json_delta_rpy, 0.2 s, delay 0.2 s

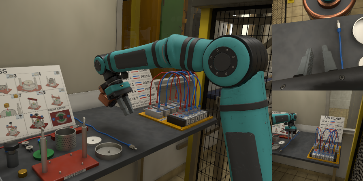R 638 -132 111, -55 -5 -83, -3 100 -4, 22. Base. Camera 70 540 402, 60 -76 -22, -78 -63 4

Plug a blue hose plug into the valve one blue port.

{"arm": {"position": {"x": -17.4, "y": 20.3, "z": -17.6}, "rotation": {"roll": 0.7, "pitch": 0.2, "yaw": -2.8}}}
